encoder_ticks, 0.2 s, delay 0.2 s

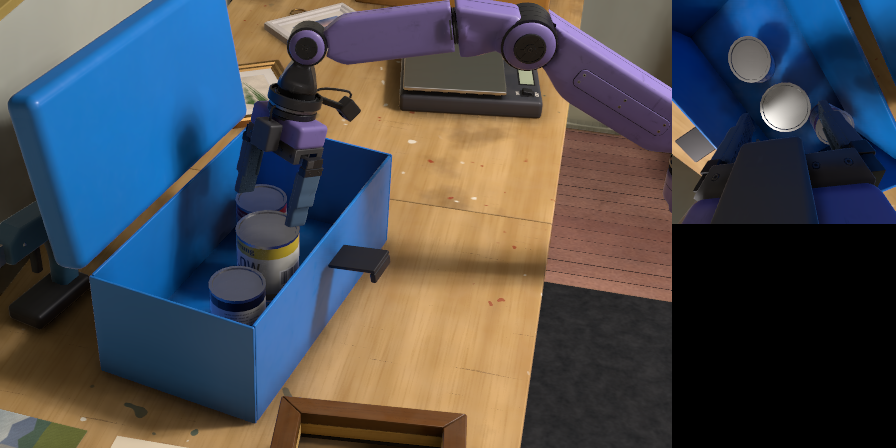R joints 22 -34 54 46 12 68 -47, 669 110 1044, 16 24 -96, 83 -56 0, 94. Camera 318 1290 1864, 18 -80 -57, -97 -23 2
2294,1666,2662,2568,2188,2826,1512,94

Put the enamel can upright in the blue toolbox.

2266,1700,2597,2531,2183,2929,1528,94
